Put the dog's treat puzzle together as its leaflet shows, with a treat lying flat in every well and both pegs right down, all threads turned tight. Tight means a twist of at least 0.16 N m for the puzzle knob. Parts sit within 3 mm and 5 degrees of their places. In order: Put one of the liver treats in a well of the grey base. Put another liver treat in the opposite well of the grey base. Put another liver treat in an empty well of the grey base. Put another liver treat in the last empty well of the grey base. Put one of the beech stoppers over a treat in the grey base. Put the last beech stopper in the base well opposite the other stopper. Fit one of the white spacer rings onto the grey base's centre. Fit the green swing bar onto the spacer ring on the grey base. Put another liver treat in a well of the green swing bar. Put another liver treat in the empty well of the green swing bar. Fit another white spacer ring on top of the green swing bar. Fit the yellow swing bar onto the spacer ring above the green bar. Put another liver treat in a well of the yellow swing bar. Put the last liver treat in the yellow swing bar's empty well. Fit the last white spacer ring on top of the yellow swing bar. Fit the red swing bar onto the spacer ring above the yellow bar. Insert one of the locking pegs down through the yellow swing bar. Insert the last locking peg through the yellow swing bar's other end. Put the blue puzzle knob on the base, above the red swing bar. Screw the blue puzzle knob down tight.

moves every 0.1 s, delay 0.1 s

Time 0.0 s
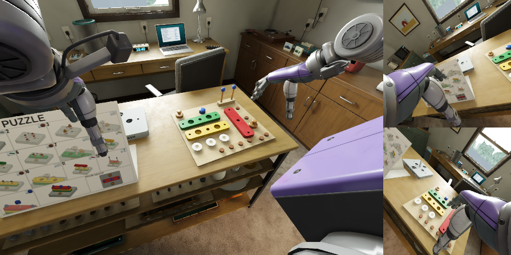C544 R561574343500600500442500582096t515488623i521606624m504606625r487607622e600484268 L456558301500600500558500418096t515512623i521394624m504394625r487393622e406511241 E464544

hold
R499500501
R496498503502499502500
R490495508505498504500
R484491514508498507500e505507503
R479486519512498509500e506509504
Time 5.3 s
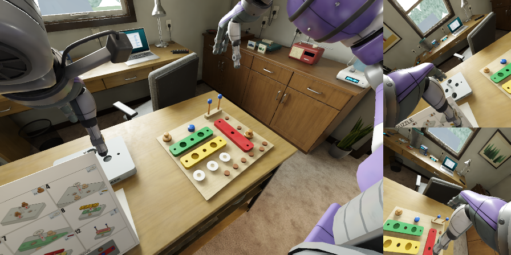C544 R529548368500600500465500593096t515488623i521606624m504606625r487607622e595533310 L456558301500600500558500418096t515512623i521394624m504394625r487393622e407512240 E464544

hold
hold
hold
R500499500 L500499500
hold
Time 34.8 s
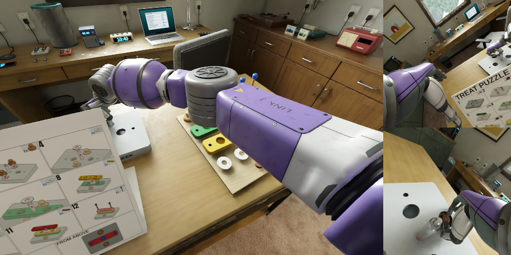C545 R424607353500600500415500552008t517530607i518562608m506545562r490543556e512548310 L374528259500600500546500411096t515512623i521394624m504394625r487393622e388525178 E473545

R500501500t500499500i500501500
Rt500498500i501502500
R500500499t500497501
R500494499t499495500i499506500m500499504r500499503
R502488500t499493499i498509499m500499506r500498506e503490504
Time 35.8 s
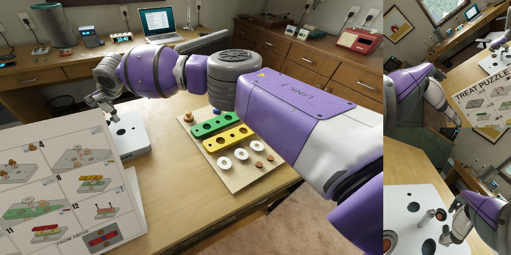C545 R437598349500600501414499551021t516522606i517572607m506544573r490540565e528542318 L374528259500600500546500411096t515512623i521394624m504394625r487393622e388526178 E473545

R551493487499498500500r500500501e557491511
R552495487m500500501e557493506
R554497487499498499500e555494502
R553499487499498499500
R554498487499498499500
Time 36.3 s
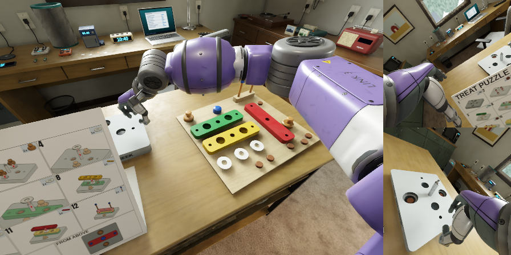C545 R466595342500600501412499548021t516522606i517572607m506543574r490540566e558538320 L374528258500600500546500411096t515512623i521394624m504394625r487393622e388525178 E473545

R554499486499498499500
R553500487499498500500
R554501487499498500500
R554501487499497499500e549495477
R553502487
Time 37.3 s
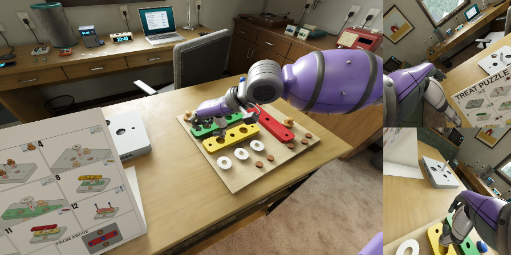C545 R520596328500600501409499542021t516522606i517572607m506543574r490540566e611536290 L374528258500600500546500411096t515512623i521394624m504394625r487393622e388525178 E473545

R553504487499498499500
R553504488499498500500
R552505488499498500500
R552507488500498499500e518498452
R550509488500498499500e512502457
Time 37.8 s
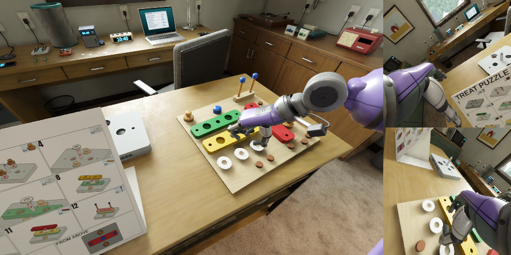C545 R549599321500600501408500539021t516522606i517572607m506543574r490540566e624534263 L374528259500600500546500411096t515512623i521394624m504394625r487393622e388525178 E473545

R543510489
R533513492499499500500
R521514495
R512515498500499499500
R504513500
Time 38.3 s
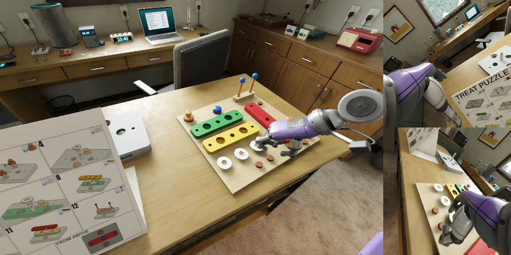C545 R565606317500600500407500537021t516522606i517572607m506543574r490540566e626534252 L374528259500600500546500411096t515512623i521394624m504394625r487393622e388525178 E473545

R500507500
hold
R500500500
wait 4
R500503501
R501507502
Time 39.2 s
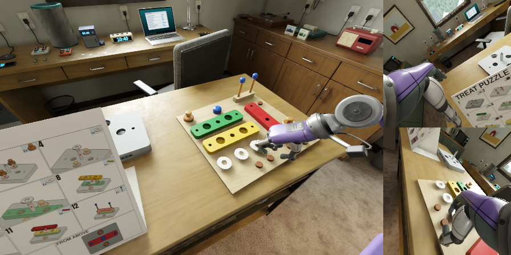C545 R565607317500600500407500537021t516522606i517572607m506543574r490540566e626534253 L374528259500600500546500411096t515512623i521394624m504394625r487393622e388525178 E473545

R501510502
R501511501
R500509500
R500506500
R500504500
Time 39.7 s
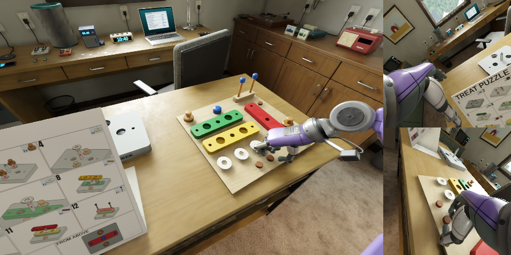C545 R565612318500600500407500537021t516522606i517572607m506543574r490540566e626535255 L374528259500600500546500411096t515512623i521394624m504394625r487393622e388525178 E473545

hold
hold
hold
Rt501505500i501495500
hold
Ri500495500
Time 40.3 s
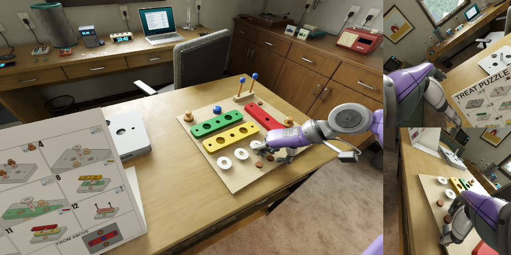C545 R565613318500600500407500537016t517525606i518568607m506543574r490540566e626535256 L374528259500600500546500411096t515512623i521394624m504394625r487393622e388525178 E473545

Ri500495500
Rt500501500
Rt500502500i501495500
Rt500503500i500495500
Rt500504500i500495500
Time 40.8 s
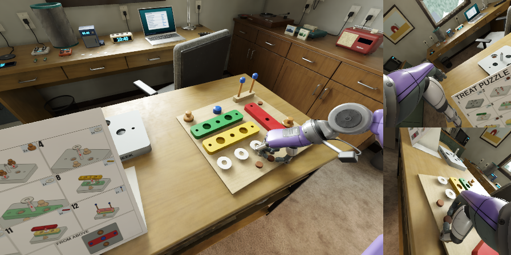C545 R565613318500600500407500537009t517529607i518561608m506543574r490540566e626535256 L374528259500600500546500411096t515512623i521394624m504394625r487393622e388525178 E473545

Ri500498500
R500500500t500501499i500498499m500500499
Rt501503498i501496498m500500497r500500497
hold
Rt500504498i501495497m500500497r500500497
Rm500500497r500500497
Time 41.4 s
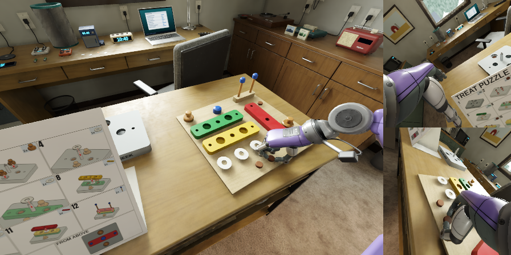C545 R565613318500600500407500537008t518530607i518562608m506543571r490540563e626535255 L374528259500600500546500411096t515512623i521394624m504394625r487393622e388525178 E473545

hold
Ri501494498m500500497r500500497
hold
R500499500m500500497r500501498
R500497500
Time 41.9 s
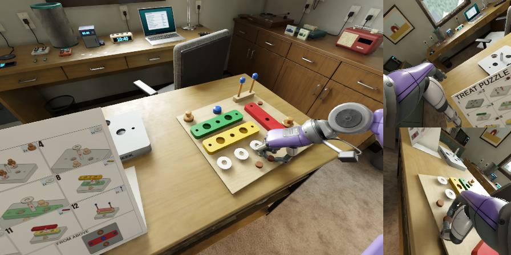C545 R565613318500600500407500537008t518530607i518562608m506543568r490540559e626535255 L374528259500600500546500411096t515512623i521394624m504394625r487393622e388525178 E473545

R499493500
R498490500m500501498r500501499
R491486502
R480483504
R468481506
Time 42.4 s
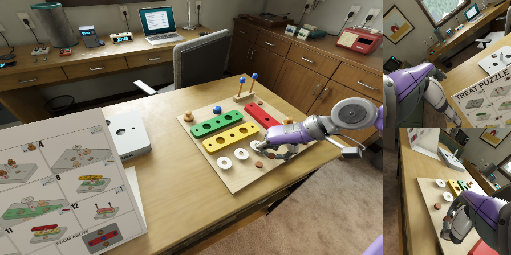C545 R562607318500600500407500537008t518530607i518562609m506544564r490542558e625534257 L374528259500600500546500411096t515512623i521394624m504394625r487393622e388525178 E473545

R458481508499501500500
R451482509
R449484510500501501500
R448485510
R448486510500501500500
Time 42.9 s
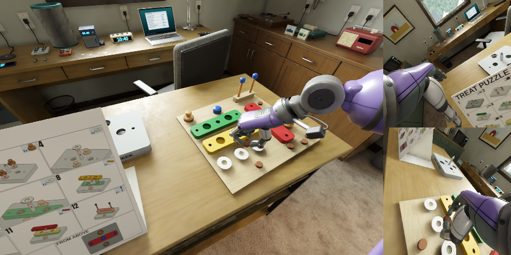C545 R535597324500600499408500538008t518530607i518562609m507544564r490542558e619535277 L374528259500600500546500411096t515512623i521394624m504394625r487393622e388525178 E473545

R447486510500502500500
R447487510e469502545
R447487510e465498543
R447487510501501500500e460496541
R446488510e456497538
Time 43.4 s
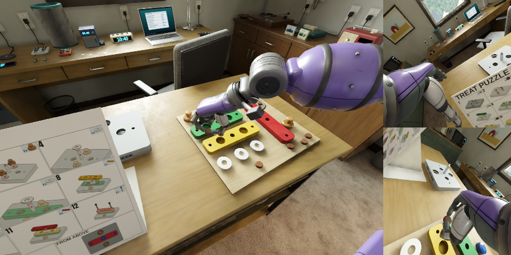C545 R506590329500600499408501540008t518530607i518562609m507544564r490542558e601535301 L374528259500600500546500411096t515512623i521394624m504394625r487393622e388525178 E473545

R446488510500501501500e453496534
R446488510500501501500
R446488510
R447488510501501501500
R448489510501502500500
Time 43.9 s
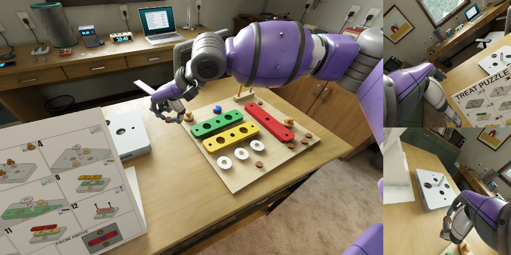C545 R480584334500600499409501541008t518530607i518562609m507544564r490542558e574533317 L374528258500600500546500411096t515512623i521394624m504394625r487393622e388525178 E473545

R448490510e449492512
R447493510
R451500509501501501500t498503499i501494497
R457510508
R466519507
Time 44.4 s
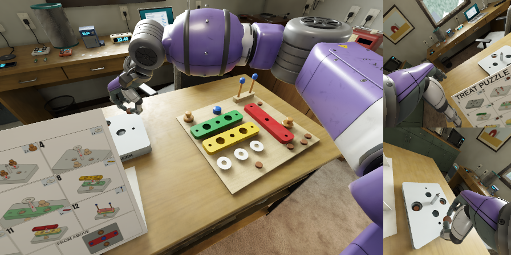C545 R452582340500600499410501543008t517530607i518562609m507544564r490542558e547533321 L374529259500600500546500411096t515512623i521394624m504394625r487393622e388526178 E473545

R474529505500501501500
R483535504e481516498
R491538503
R497532502
R500523501
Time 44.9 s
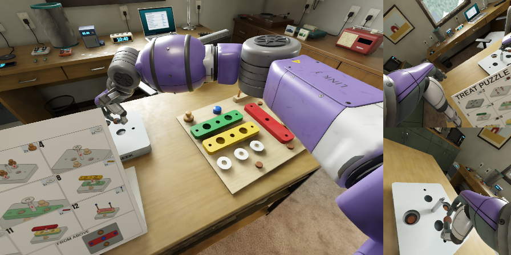C545 R441598342500600499410500544008t516530607i518562608m507544564r490542558e537541320 L374528259500600500546500411096t515512623i521394624m504394625r487393622e388526178 E473545

R500512500
hold
R501501500
Rt501503498
hold
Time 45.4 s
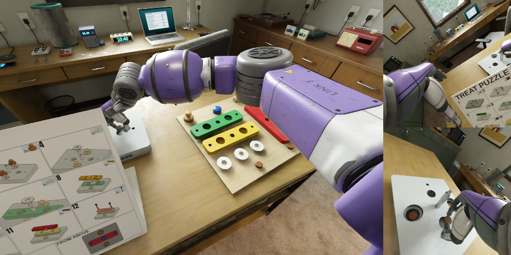C545 R441602342500600499410500544008t516530607i518562608m507544564r490542558e537543320 L374528259500600500546500411096t515512623i521394624m504394625r487393622e388526178 E473545

hold
hold
hold
R499505500t500505497i501492496r500501499
R499510500t500506497m500500499
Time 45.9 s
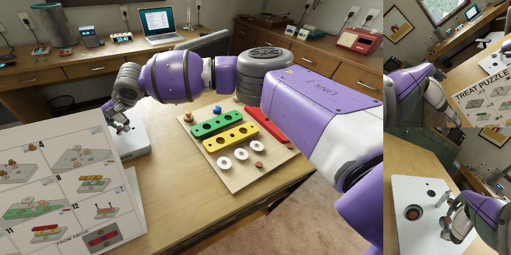C545 R441603342499600500410500544008t517530607i518562608m507544564r490542558e537543320 L374528259500600500546500411096t515512623i521394624m504394625r487393622e388526178 E473545

R499511500r500501499
R499509500i502491495r500500499
hold
hold
hold
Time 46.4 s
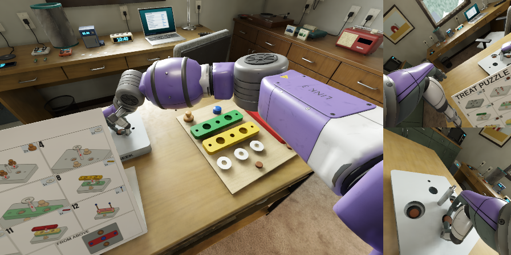C545 R441607342500600499410500544008t517530607i518562608m507544563r490543556e536545319 L374528259500600500546500411096t515512623i521394624m504394625r487393622e388526178 E473545

R501501500t500503498i501496498
Rt500500499i499500500
R500501500t500499500i500501500
Rt500498500i500502500
R500495500t500497501i500503500
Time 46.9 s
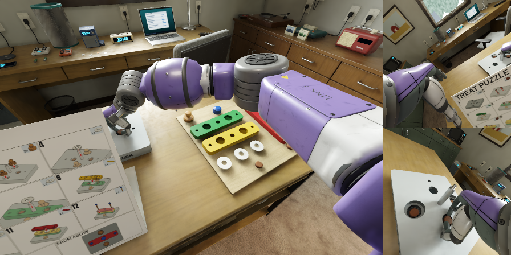C545 R441607342500600499410500544010t517528607i518563608m507544563r490543556e536546319 L374528259500600500546500411096t515512623i521394624m504394625r487393622e388526178 E473545

R501490500t500496501i500504500
R507486500500501500500t499492501i498509500m500499504r500499504
R514485500t500495500i499507500m500499507r500498506e514487504
R526486501500502500500t500497499m500499507r500498507
R538490500500502500500t500500498i500501499m500500506r500499505
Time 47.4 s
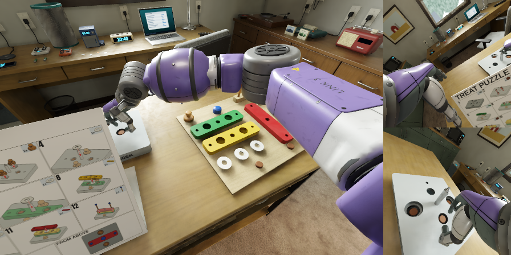C545 R450599342499600500411500546021t517521607i517572608m507543570r490541563e543540320 L374528258500600500546500411096t515512623i521394624m504394625r487393622e388525178 E473545

R548492500500503500500m500500504r500499504
R552494500500503499500
R553496500499503499500
R555497500499503499500m500500501e552494489
R554498500499503500500e548494486
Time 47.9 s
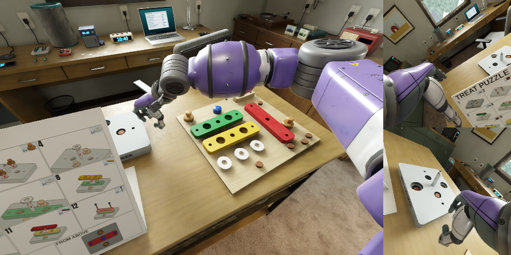C545 R478597341500600500414500551021t517522606i517572607m507543574r490540566e570538318 L374528259500600500546500411096t515512623i521394624m504394625r487393622e388526178 E473545

R554498501500503500500e548496482
R554499500500503499500e546497479
R554499500499503499500e546497475
R554500500499503500500e543497472
R554500500500503500500
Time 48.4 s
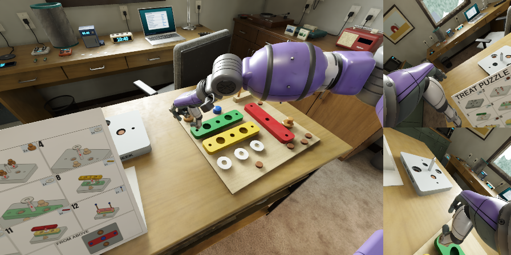C545 R505596341499600500417499556021t517522606i517572607m507543574r490540566e596537305 L374528259500600500546500411096t515512623i521394624m504394625r487393622e388525178 E473545

R552500500500503499500
R555500501499503499500
R554501500499503500500
R553501500500503500500
R553500500500503499500
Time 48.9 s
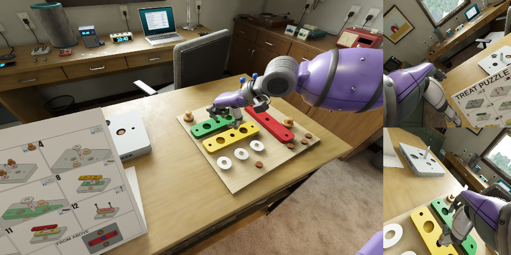C545 R533596341499600500420499561021t517522606i517572607m507543574r490540566e614536286 L374528259500600500546500411096t515512623i521394624m504394625r487393622e388525178 E473545

R555500501500504499500
R554501501499504500500
R552502500499503500500e514500468
R553502500500503499500e512502470
R554502500500503499500e509502472
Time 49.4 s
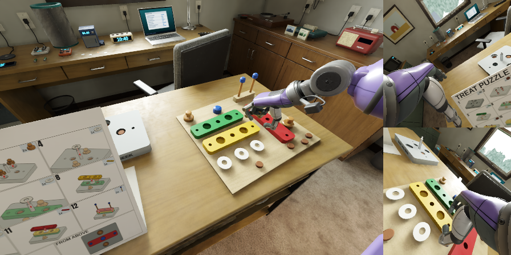C545 R563597341500600500425500566021t517522606i517572607m507543574r490540566e623535267 L374528258500600500546500411096t515512623i521394624m504394625r487393622e388525178 E473545

R554503500500503500500
R553504500500503500500
R554504500500503500500
R553505500500503499500
R549507500500503499500e502507491
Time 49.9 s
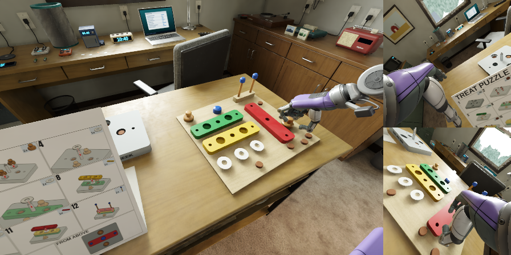C545 R595599341500600500429500570021t517522606i517572607m507543574r490540566e626535256 L374528259500600500546500411096t515512623i521394624m504394625r487393622e388525178 E473545

R544509500500503500500
R532511501500502500500
R522514500
R510513501500501499500
R504512500
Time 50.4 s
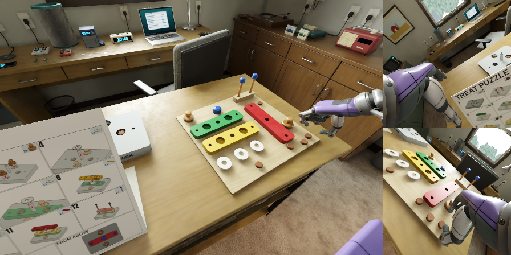C545 R608605341500600500431500572021t517522606i517572607m507543574r490540566e626539255 L374528259500600500546500411096t515512623i521394624m504394625r487393622e388526178 E473545

R501507500
R500502500
hold
hold
hold
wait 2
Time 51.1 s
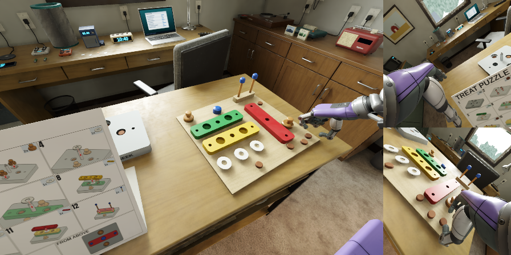C545 R608607341500600500431500572021t517522606i517572607m507543574r490540566e626539255 L374528259500600500546500411096t515512623i521394624m504394625r487393622e388526178 E473545

R499504500
R499508500
R499511501
R499512501
R500510500
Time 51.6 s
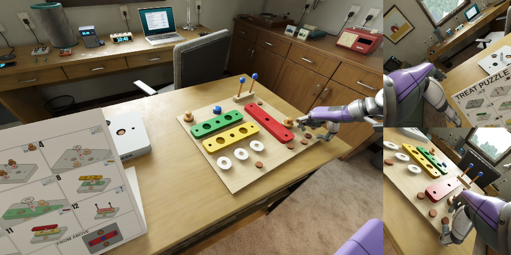C545 R607612341500600500431500572021t517522606i517572607m507543574r490540566e625539257 L374528259500600500546500411096t515512623i521394624m504394625r487393622e388525178 E473545

R500507500
hold
hold
hold
Rt500505500i500495500
hold
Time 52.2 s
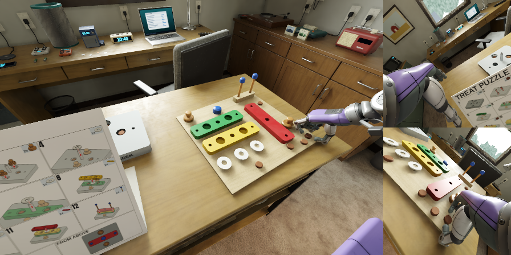C545 R607613341500600500431500572017t517524606i517569607m507543574r490540566e625540257 L374528259500600500546500411096t515512623i521394624m504394625r487393622e388526178 E473545

hold
Ri500495500
Rt500501500
Rt501502500i501495500
Rt501503500i501495500
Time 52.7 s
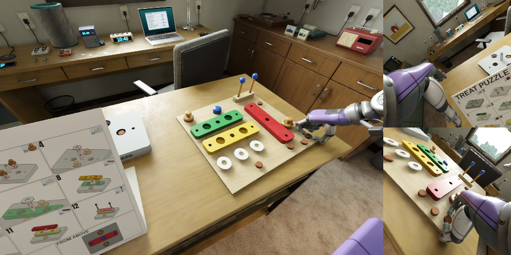C545 R608613341500600500431500572010t517528606i518562608m507543574r490540566e625540257 L374528259500600500546500411096t515512623i521394624m504394625r487393622e388526178 E473545

Rt500504500i500495500
Ri500498500
Rt500501499i500498499m500500499
Rt501503498i501496498m500500497r500500497
hold
Rt500504498i501495498m500500497r500500497
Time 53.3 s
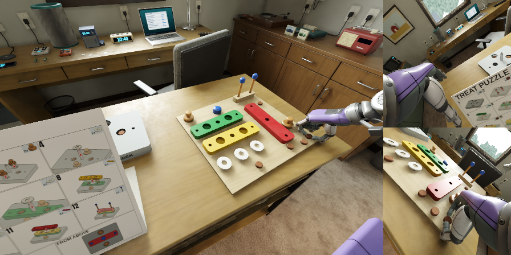C545 R608613341500600500431500572008t518529607i518562608m507543572r490540564e625540257 L374528259500600500546500411096t515512623i521394624m504394625r487393622e388526178 E473545

Rm500500497r500500497
hold
R500501500m500500497r500500497
hold
R500500500m500500497r500501498
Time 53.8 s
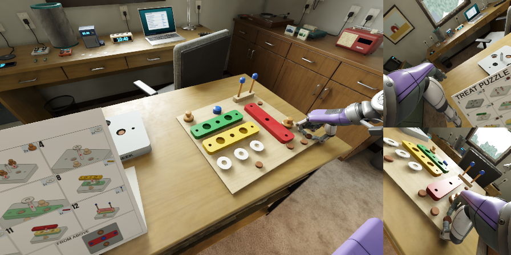C545 R608613341500600500431500572008t518530607i518562608m507543567r490540559e625540257 L374528259500600500546500411096t515512623i521394624m504394625r487393622e388526178 E473545

R500497500
R499494500
R497490500i501494497m500501498r500501499
R490487499500498500500
R479484499500497500500
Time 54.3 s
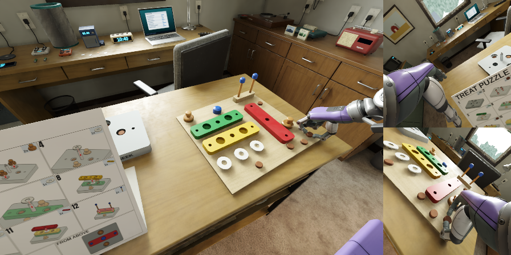C545 R605609341500600500430500572008t518530607i518562609m507544564r490542558e625538256 L374528259500600500546500411096t515512623i521394624m504394625r487393622e388526178 E473545

R468482498499496500500
R457481497499495500500e500496501
R451482498500495500500
R448482498500495501500
R447483497500494501500
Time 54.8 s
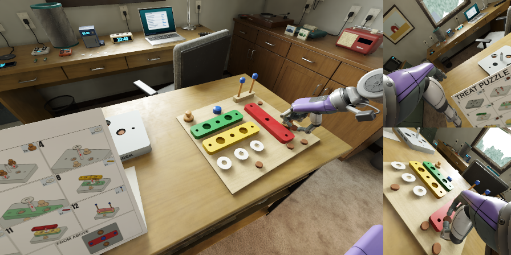C545 R582599340500600500424500565008t518530607i518562609m507544564r490542558e625536258 L374528259500600500546500411096t515512623i521394624m504394625r487393622e388525178 E473545

R448484497500494500500
R447485497500495500500
R446485497500495501500
R446485497500494501500
R446486497500494501500
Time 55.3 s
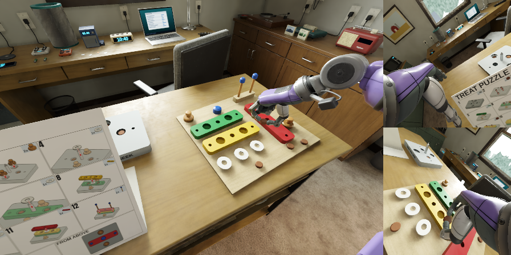C545 R551590338500600500417500556008t518530607i518562609m507544564r490542558e622534270 L374528259500600500546500411096t515512623i521394624m504394625r487393622e388525178 E473545

R446487497500494501500
R448487497500495500500
R447486496500495500500
R446486497500494500500
R447487497500494501500e471497538
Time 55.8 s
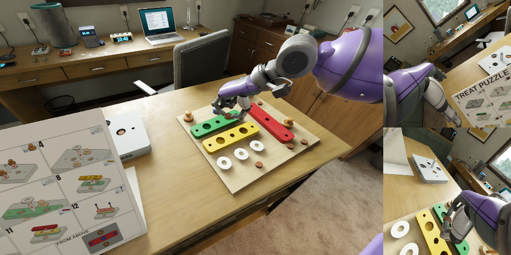C545 R522583337500600499412500547008t518530607i518562609m507544564r490542558e611535290 L374528259500600500546500411096t515512623i521394624m504394625r487393622e388525178 E473545

R446487497501494501500e467493537
R446487497501495500500
R446487496500495500500
R447487497500494501500
R447487497500494501500
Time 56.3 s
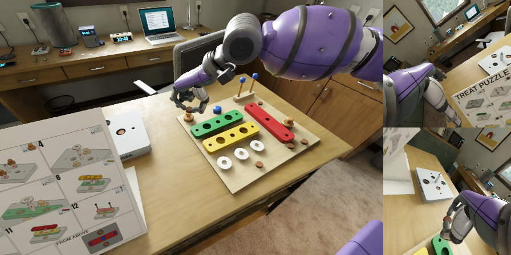C545 R495576335500600500408500539008t518530607i518562609m507544564r490542558e590531309 L374528259500600500546500411096t515512623i521394624m504394625r487393622e388525178 E473545

R447488497500495500500
R447487497501495500500e451491520
R446487496501494501500e450489516
R446487496500494501500
R447488497500495501500t499503499r500501500
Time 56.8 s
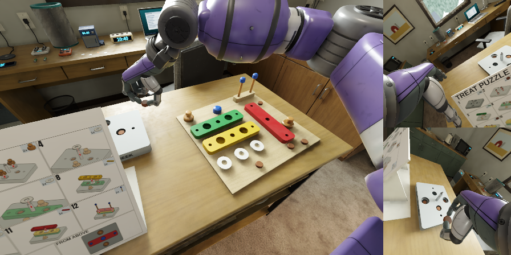C545 R466569333500600500404500529008t518530607i518562609m507544564r490542558e563527319 L374528258500600500546500411096t515512623i521394624m504394625r487393622e388525178 E473545

R446488497501495500500
R446492497501495500500
R445497496500494501500e446497497
R449507497500495501500
R453515498501495501500
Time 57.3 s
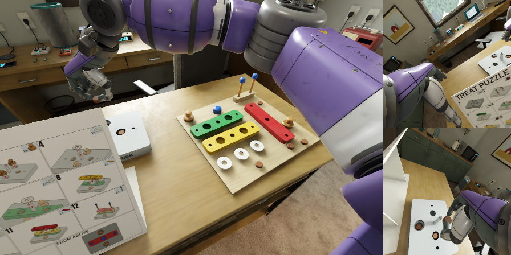C545 R436567332500600499402500519008t517530607i518562608m507544564r490543558e534526319 L374528259500600500546500411096t515512623i521394624m504394625r487393622e388526178 E473545

R460526498501495501500
R466537499501495501500
R477533500501496501500
R490518500
hold
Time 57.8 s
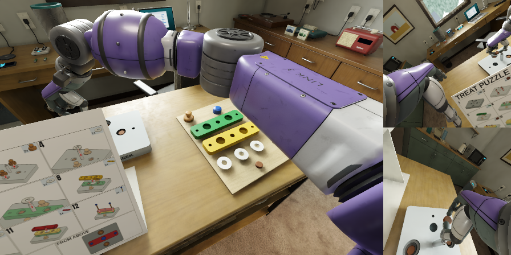C545 R421580331500600500401500511008t517530608i518562608m507544564r490543558e518535315 L374528259500600500546500411096t515512623i521394624m504394625r487393622e388525178 E473545

hold
hold
hold
R495522500e493508498
R491543500
